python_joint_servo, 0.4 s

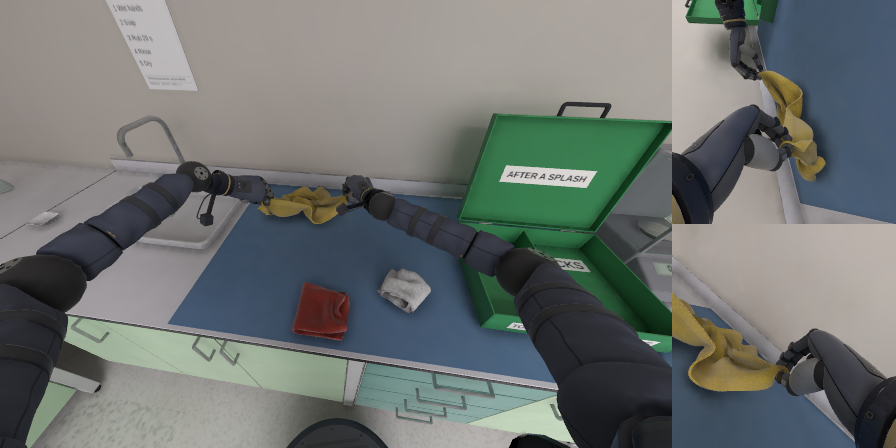R joints 63 31 -72 79 8 -35 67, 755 -109 1022, 55 17 -82, 80 16 58, 3, tips 15 40 123, 21 57 125, 4 57 125, -13 52 122, -27 54 109. L joints 75 35 -74 62 103 -47 -90, 740 178 1030, 62 -1 -79, 2 100 1, 0, tips 17 -43 122, 22 -60 126, 4 -57 124, -12 -53 121, -28 -55 109. Torso joints 760. Base. Head -6 43. Camera 133 -8 1477, 73 -7 -68, -10 -100 0
right.servo_j([1.098, 0.538, -1.249, 1.383, 0.131, -0.608, 1.168])
right.gripper.move(0.003)
right.move_thumb(0.015, 0.040, 0.123)
right.move_index(0.021, 0.057, 0.125)
right.move_middle(0.004, 0.057, 0.125)
right.move_ring(-0.013, 0.052, 0.122)
right.move_little(-0.027, 0.054, 0.109)
left.servo_j([1.311, 0.607, -1.283, 1.080, 1.806, -0.820, -1.577])
left.gripper.move(0.000)
left.move_thumb(0.017, -0.043, 0.122)
left.move_index(0.022, -0.060, 0.126)
left.move_middle(0.004, -0.057, 0.124)
left.move_ring(-0.012, -0.053, 0.121)
left.move_little(-0.028, -0.055, 0.109)
torso.move(0.760)
base.move(0.000, 0.000, 0.000)
head.move(-0.099, 0.750)

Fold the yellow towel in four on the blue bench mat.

right.servo_j([1.241, 0.667, -1.277, 1.587, 0.418, -0.782, 1.112])
right.gripper.move(0.000)
right.move_thumb(0.018, 0.058, 0.115)
right.move_index(0.021, 0.046, 0.121)
right.move_middle(0.004, 0.052, 0.123)
left.servo_j([1.474, 0.632, -1.291, 1.041, 1.809, -1.116, -1.742])
left.move_thumb(0.018, -0.057, 0.116)
left.move_index(0.021, -0.047, 0.121)
left.move_middle(0.005, -0.054, 0.123)
